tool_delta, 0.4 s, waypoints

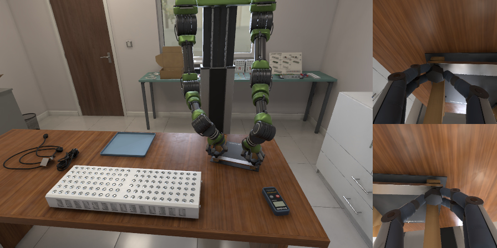R 145 652 925, 7 95 30, -97 0 23, 25, tips 0 -24 145, 12 18 146, -12 18 147. L 332 655 848, 29 94 17, -82 15 55, 25, tips 0 24 144, 12 -17 146, -12 -18 146. Base. Camera 704, -1 45 89, 100 3 0

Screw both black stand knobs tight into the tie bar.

R502499498504501513485t500520493i500486495m500483493 L499501499507503524486t500480493i500515494m500517494 B500500500
